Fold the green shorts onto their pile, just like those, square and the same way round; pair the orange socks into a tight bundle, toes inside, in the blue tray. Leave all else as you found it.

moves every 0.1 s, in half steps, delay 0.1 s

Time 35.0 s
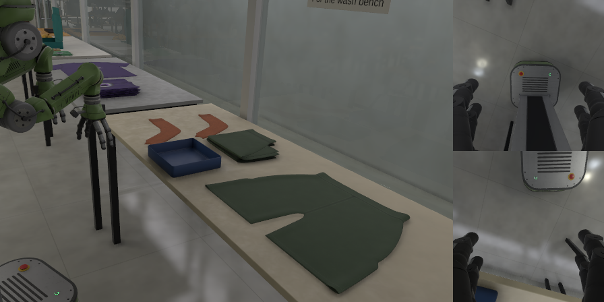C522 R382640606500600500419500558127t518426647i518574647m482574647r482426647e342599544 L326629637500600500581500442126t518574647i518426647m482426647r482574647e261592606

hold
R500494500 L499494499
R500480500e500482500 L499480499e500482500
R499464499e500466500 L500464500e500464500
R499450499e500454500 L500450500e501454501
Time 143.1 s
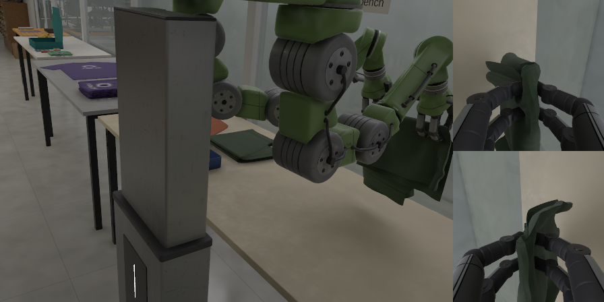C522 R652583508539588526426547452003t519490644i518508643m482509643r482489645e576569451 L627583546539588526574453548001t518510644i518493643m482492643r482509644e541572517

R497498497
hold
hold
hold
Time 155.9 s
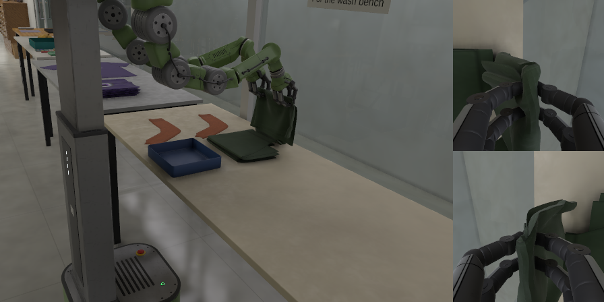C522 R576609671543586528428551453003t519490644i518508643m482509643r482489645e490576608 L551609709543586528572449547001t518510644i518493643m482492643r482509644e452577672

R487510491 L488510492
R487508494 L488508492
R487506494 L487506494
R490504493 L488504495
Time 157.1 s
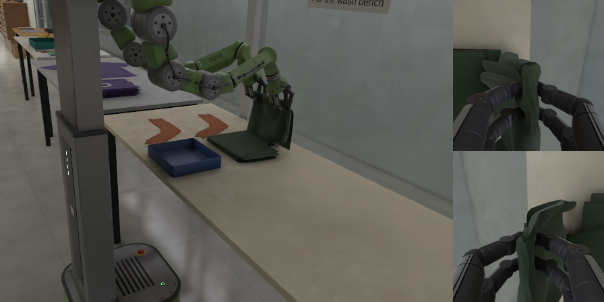C522 R572613669543586528428551453003t519490644i518508643m482509643r482489645e486580605 L547613707543586528572449547001t518510644i518493643m482492643r482509644e448581670

hold
hold
hold
hold
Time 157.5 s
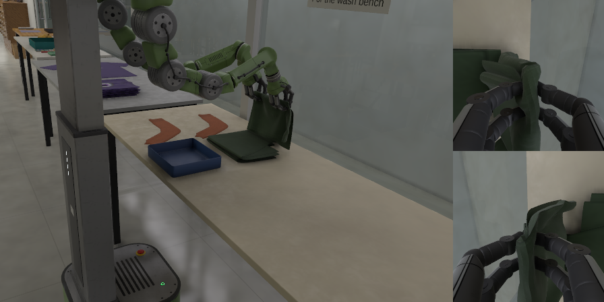C522 R572613669543586528428551453003t519490644i518508643m482509643r482489645e486580605 L547613707543586528572449547001t518510644i518493643m482492643r482509644e448581670

hold
hold
hold
hold
R494502497 L494502497
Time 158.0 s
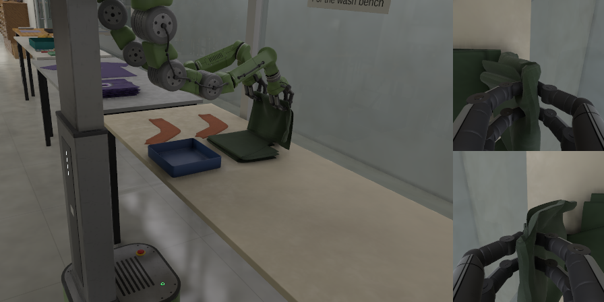C522 R572613669543586528428551453003t519490644i518508643m482509643r482489645e486580605 L547613707543586528572449547001t518510644i518493643m482492643r482509644e448581670

R491506495501500499500 L491506495
R488508492 L488508492501500499500
R487508491 L487508494
R485510492 L485510492
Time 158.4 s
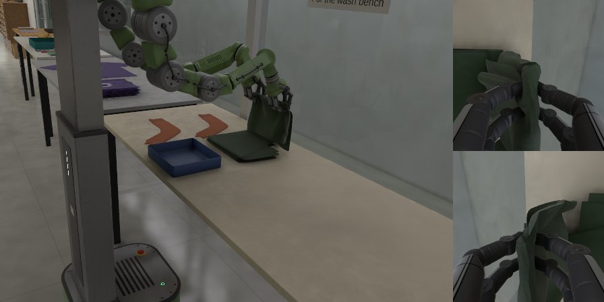C522 R571614668543586529428552453003t519490644i518508643m482509643r482489645e485581604 L546614706543585528571448547001t518510644i518493643m482492643r482509644e447583670

R484512491501500499500 L484512491
R484512491 L482512490501500499500
R482512490500500497500 L481512488
R481510488 L481512488
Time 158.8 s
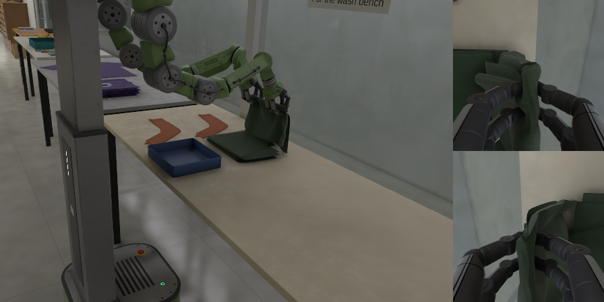C522 R568617666544585529429552453003t519490644i518508643m482509643r482489645e482584602 L543617704544585529571448547001t518510644i518493643m482492643r482509644e444586668

R479512487501500499500 L481512488
R479512487 L479514487501500499500
R479512487 L479512487
R479510487 L479512487
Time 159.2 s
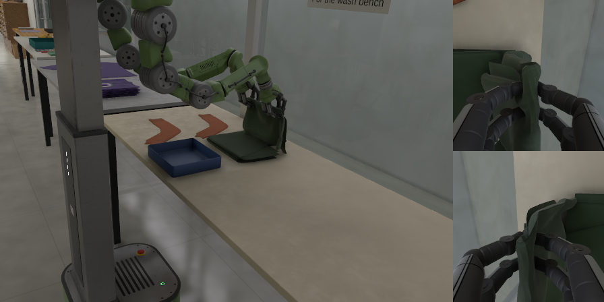C522 R564620664544585529429553454003t519490644i518508643m482509643r482489645e478587599 L539620702544585529571447546001t518510644i518493643m482492643r482509644e440589667

R478512486 L478510488
R478512486501500499500 L478510488
R479510487 L478510486501500499500
R479508487 L479510487
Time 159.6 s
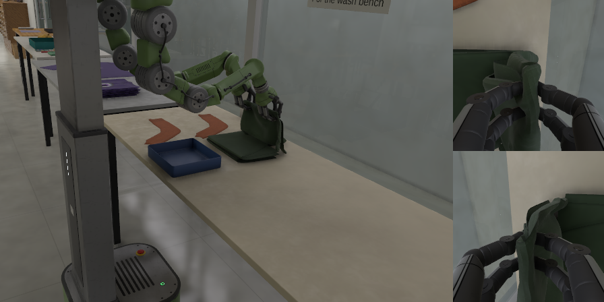C522 R560623661545584529429554454003t519490644i518508643m482509643r482489645e474590596 L535623699545585529571447546001t518510644i518493643m482492643r482509644e435592665

R479508487 L479510487
R479508487 L479508487
R481506488500500497500 L481506488
R482506490 L482506490
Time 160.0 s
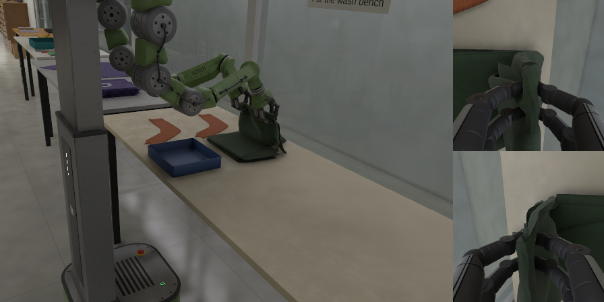C522 R556625658545584530429554454003t519490644i518508643m482509643r482489645e470592593 L531625696545584530570446546001t518510644i518493643m482492643r482509644e431595663

R482506490 L484504491
R485506489 L484504491501500499500
R488502492 L485502492
R491500495
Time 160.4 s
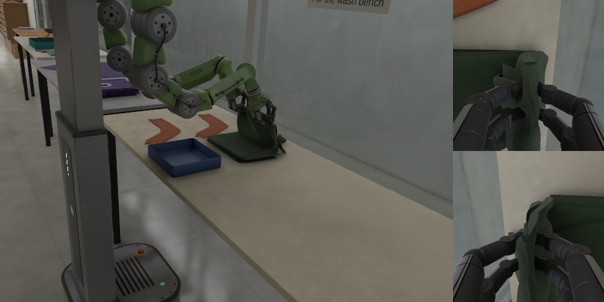C522 R553626656546584529430554454003t519490644i518508643m482509643r482489645e467594591 L528626694546584530570445546001t518510644i518493643m482492643r482509644e428597662

hold
hold
hold
hold
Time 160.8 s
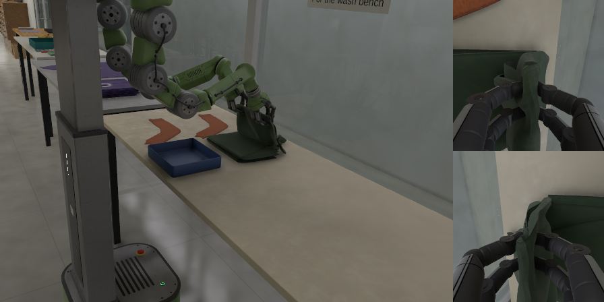C522 R553626656546584529430554454003t519490644i518508643m482509643r482489645e466594590 L528626694546584530570445546001t518510644i518493643m482492643r482509644e427597662

R493502496501500499500 L493502496
R488506492 L488506492
R484510491 L484510491
R484510491501500499500 L484510491500500497500
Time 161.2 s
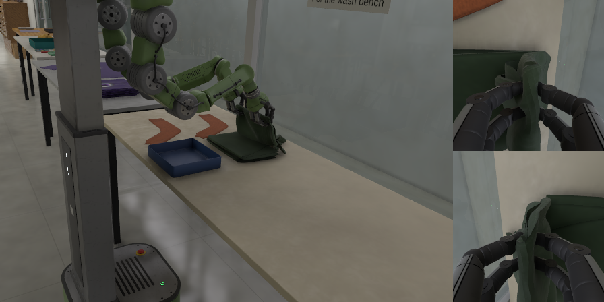C522 R552627655546584530430555454003t519490644i518508643m482509643r482489645e465595589 L526627693546584530570445546001t518510644i518493643m482492643r482509644e426598661

R482512490 L482512490
R481512488 L482512490501500499500
R481514488501500499500 L481514488
R481514488 L479514487501500499500
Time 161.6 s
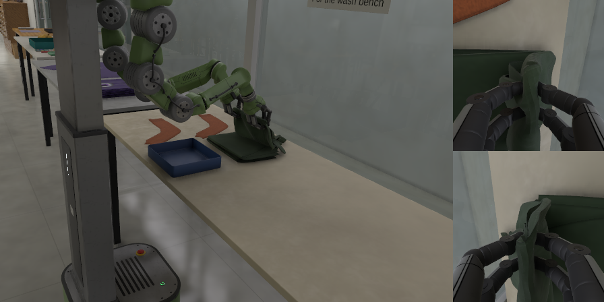C522 R548630653546583530430555454003t519490644i518508643m482509643r482489645e462597587 L523630691546583530570445546001t518510644i518493643m482492643r482509644e421600660

R479516487 L479516487
R478516486501500499500 L479516487
R479516487 L479516487501500499500
R479516487 L478516486
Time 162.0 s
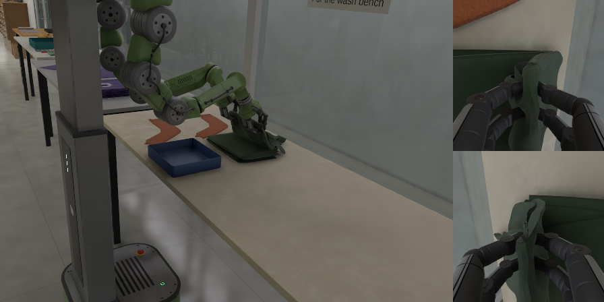C522 R544634650547583531431556455003t519490644i518508643m482509643r482489645e457598583 L519634689547583531569444546001t518510644i518493643m482492643r482509644e417602659

R478516486501500499500 L477518487501500499500
R478518486 L478518488
R478518486501500496500 L477518487501500499500
R479516487 L479516487
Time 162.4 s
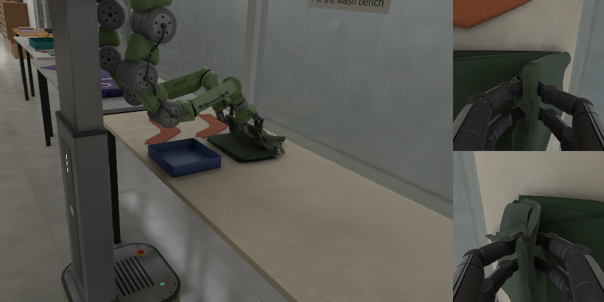C522 R541637648547582531431557455003t519490644i518508643m482509643r482489645e453600579 L515638686547582531569443545001t518510644i518493643m482492643r482509644e411604658

R479516487 L479518487
R481516488 L479516487
R481516488 L481516488501500499500
R481516488501498499500 L481514488
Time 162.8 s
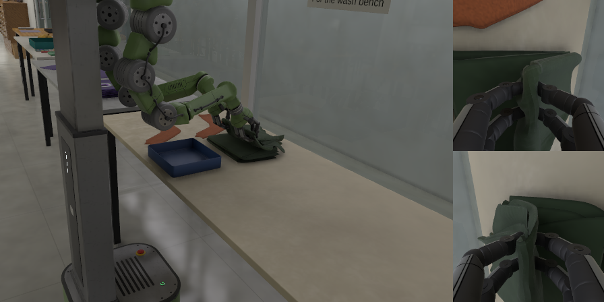C522 R536642645549582531432558455003t519490644i518508643m482509643r482489645e449601576 L511642683548582532568443545001t518510644i518493643m482492643r482509644e406605657

R481516488 L481516488
R484512488501500499500 L482514490
R484512488 L484512491500500497500
R484512491 L484512491
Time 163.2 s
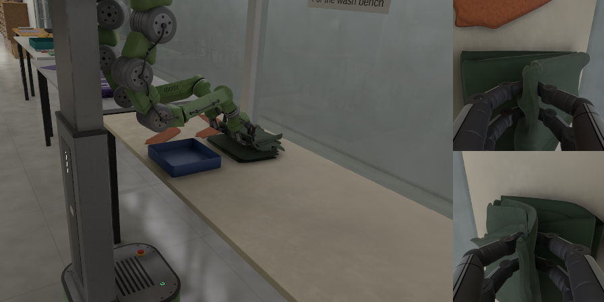C522 R533645643549581532432558455003t519490644i518508643m482509643r482489645e445602573 L508645681549581532568442545001t518510644i518493643m482492643r482509644e402606656

R485510492501500499500 L485510492
R488510492 L488510492
R490508493 L488510492
R490506493 L490508493
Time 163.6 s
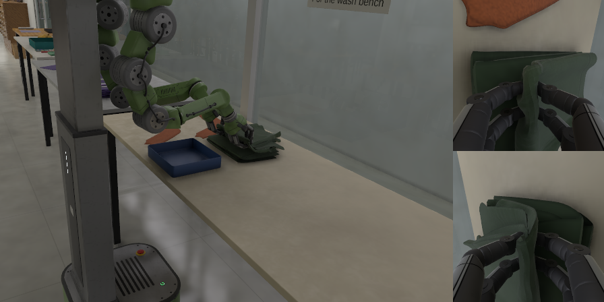C522 R531648641549581532433559455003t519490644i518508643m482509643r482489645e442602570 L505648680549581532567441545001t518510644i518493643m482492643r482509644e398607656

R493504496
hold
hold
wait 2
R494498497 L494500497
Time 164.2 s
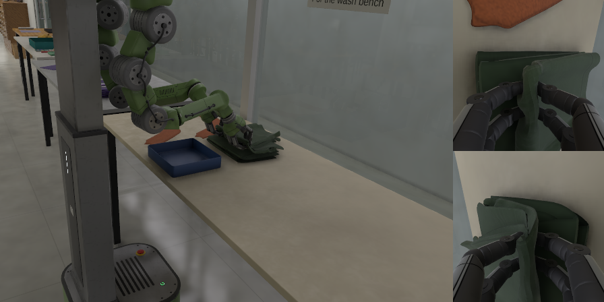C522 R530649641549581532432559455003t519490644i518508643m482509643r482489645e441602569 L505649679549581532567441545001t518510644i518493643m482492643r482509644e397607655

R491500495501500499500 L491500495501500499500
R490502493 L490502493
R490502493 L490502493
R490502493501500499500 L487504494501500499500
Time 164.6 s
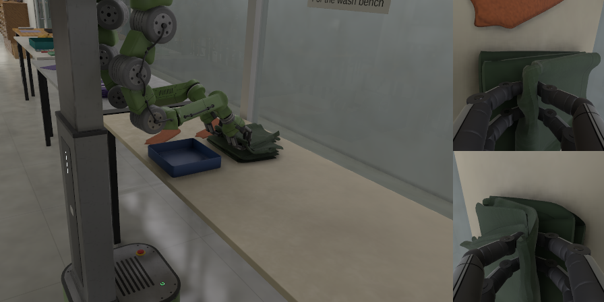C522 R529649640549581533433559456003t519490644i518508643m482509643r482489645e440602568 L504649678550581532567441545001t518510644i518493643m482492643r482509644e396607655

R488504492 L487504494
R487504491501500499500 L488504492501500499500
R487504491 L488502492
R487502494501500496500 L487504491501500499500
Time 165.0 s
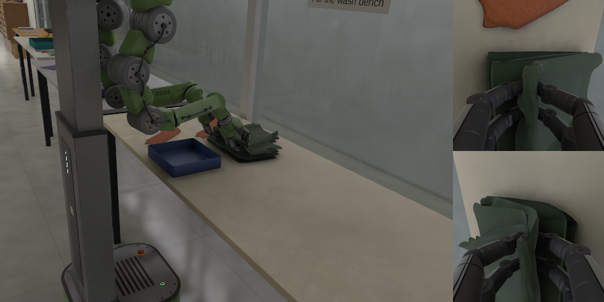C522 R527650639550580533433560456003t519490644i518508643m482509643r482489645e438602566 L502650677550580533567440544001t518510644i518493643m482492643r482509644e393608655

R487502494 L485504492
R488504492 L487504494501500499500
R488504492 L490504493
R490502493501500499500 L490504493501500499500
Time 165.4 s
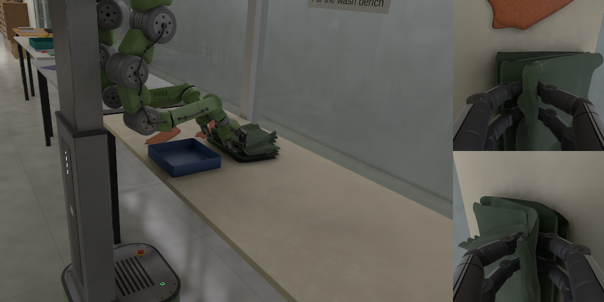C522 R524651638551579533434561456003t519490644i518508643m482509643r482489645e436602564 L499651676551579533566439544001t518510644i518493643m482492643r482509644e391608655

R493502493 L491502495
hold
L496500499
hold
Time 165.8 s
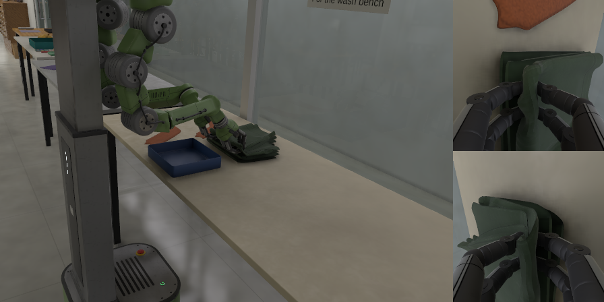C522 R523652637552579534434562457003t519490644i518508643m482509643r482489645e434602563 L498651675552579534566438543001t518510644i518493643m482492643r482509644e389608655

hold
Rt500527483 Lt500472483i500536475m500538473r500460471
Rt500518490i500474484m500473484r500530481 Lt500482490i500525485m500527484r500471482
Rt500498499i500499498m500498498r500505496 Lt500502499i500500499m500502498r500497497
Rt500483502i500518503m500517503r500485501 Lt500517502i500481504m500482503r500517502
Rt500482503i500522504m500521504r500481502 Lt500519502i500476504m500478503r500520502
Rt500483502i500523503m500522503r500480502 Lt500518502i500476503m500477503r500522502
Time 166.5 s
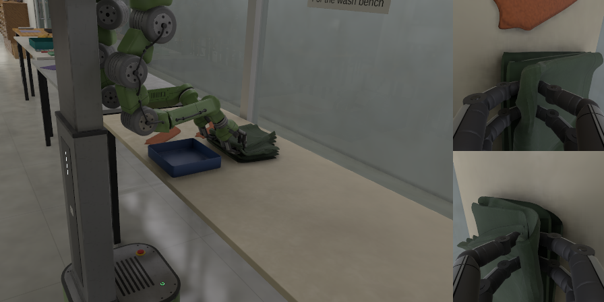C522 R523652636552579534434562457021t519480645i518516644m482517645r482483645e434602563 L498652675551579534566439543020t518520645i518484645m482484645r482517645e389608655

Rt500494501i500510501m500510501r500491501 Lt500507501i500485502m500487502r500510501
Rt499500500i500503500r500498500 Lt500500501i500489501m500490501r500502500
Rt500502500 Lt500498500i500490501r500498500
Lt500498500i500490502m500492501
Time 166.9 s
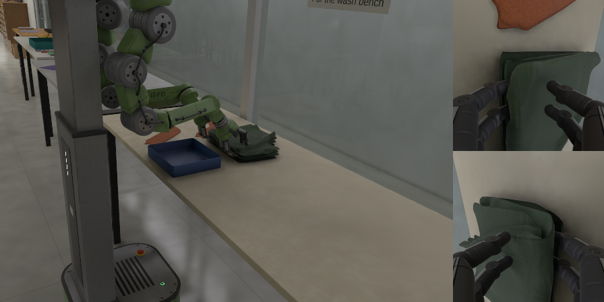C522 R523651636552579534434562457044t518470647i518529646m482529646r482470646e434602563 L498651675552579534566438543041t518530647i518473645m482473646r482531647e389608655

hold
R497500500499500501500m500503501r500501500 L496506499499500501500m500492502
R494500497497500503500 L493506496497500503500i500491502
R494498497497500506500 L491504495495500506500
R493498496496500507500 L496496496496500504500i500499500m500501500
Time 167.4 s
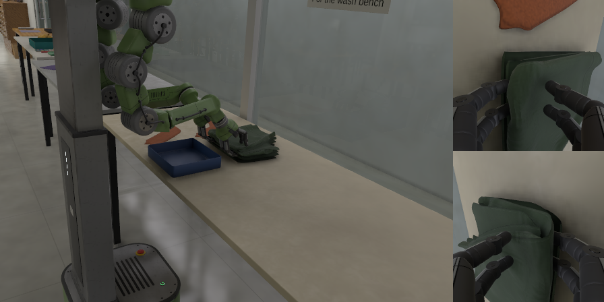C522 R523651636551580533434561456043t519471647i518529646m482529646r482471646e435602563 L497652674551580533567440544046t518529647i518467647m482467647r482529647e389608655

R493494496495500506500i500499500m500501500 L496494496497500506500i500505499m500505499
R491494495495500506500m500498500 L494494495496500507500i500506499
R491492495496500507500 L491492495493500507500i500505500
R491492495496500507500 L490492493493500507500i500503500m500502500
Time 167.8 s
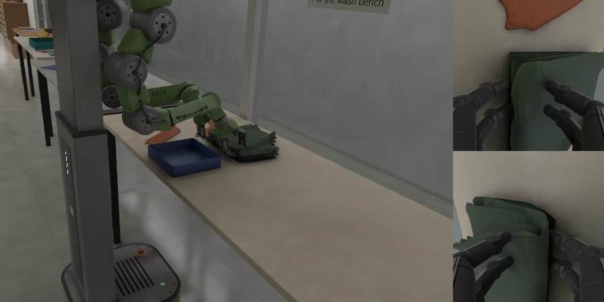C522 R521651635547583531431556454043t519471647i518529646m482531647r482471646e435601564 L496651673547583531569444545045t518529647i518468647m482469647r482529647e390607655

R491490495495500509500 L490490493495500509500
R491488495493500510500 L491490495493500510500
R491488495492500512500 L491488495492500512500
R491484495491500513500 L490484493492500512500
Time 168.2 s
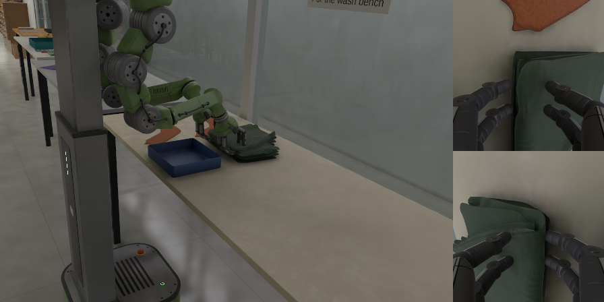C522 R519649634541587527427549452042t519471647i518529646m482529647r482471646e437601565 L494649672541587527573451548042t518529647i518471647m482471647r482529647e392607655

R490482493491500513500 L490482493492500515500
R490478493491500513500 L490480493491500516500
R490478493489500515500 L490476493489500515500
R490474493489500515500 L491474495491500513500
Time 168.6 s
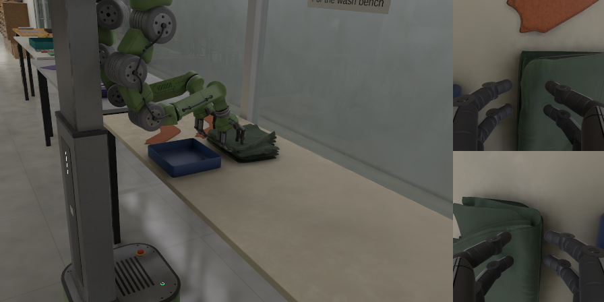C522 R517646633533592522423539450042t519471647i518529646m482529647r482471646e440599568 L492646671533592521577461550042t518529647i518471647m482471647r482529647e397605655

R491474495491500513500 L490472496492500512500
R491472495492500512500 L491472495492500512500
R490470496492500512500 L491472495492500512500
R490468496492500512500 L493470493492500512500
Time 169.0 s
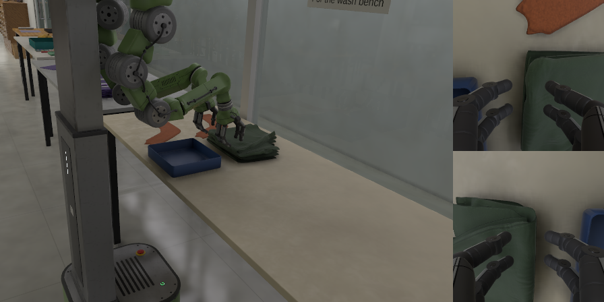C522 R516641631524596516420528447042t519471647i518529646m482529647r482471646e444597572 L490641670524596515580471553042t518529647i518471647m482471647r482529647e401603656

R493468496493500510500 L491468495492500512500
R494468495493500510500e516474515 L493466496493498510500e516492503
R494468495493500510500 L494468497495500509500
R494468497493500507500 L496468496495500509500
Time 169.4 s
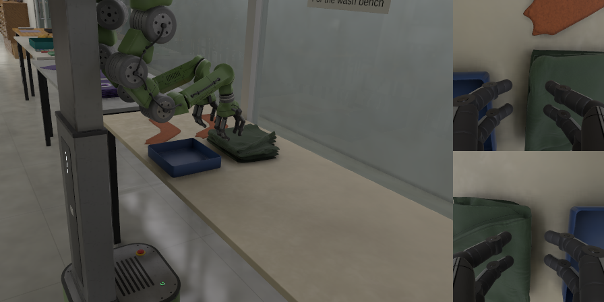C522 R514634630516598511418519446042t519471647i518529646m482529647r482471646e448593575 L489634669517598510582481554042t518529647i518471647m482471647r482529647e406600656

R494470497493500507500 L494472497496500510500
R494472497495500509500 L494472497495500509500
R494474497496500507500 L494474497496500507500
R496476499496500504500 L497476497496500504500
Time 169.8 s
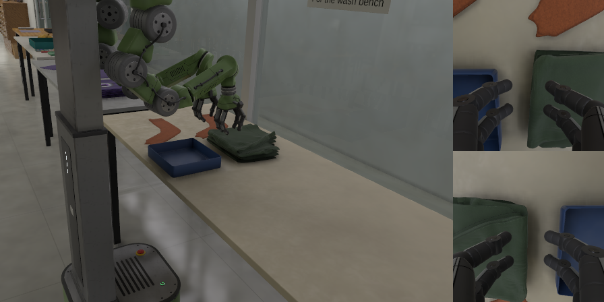C522 R513628630510599507417512445042t519471647i518529646m482529647r482471646e451588578 L488628668510599506583488555042t518529647i518471647m482471647r482529647e411596657

R496486499497500503500 L497484497497500503500
hold
R499498499
hold
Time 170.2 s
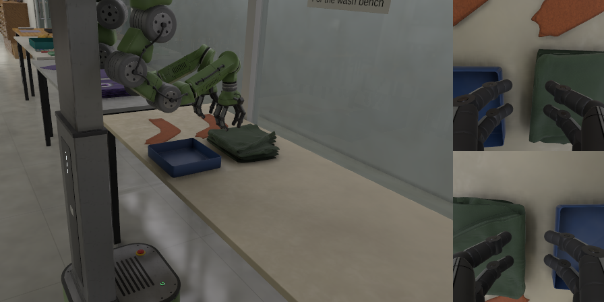C522 R512625630507600505417509445042t519471647i518529646m482529647r482471646e452586579 L487625667508600504583491555042t518529647i518471647m482471647r482529647e412593657

hold
B501506500
B503517500
B506531500
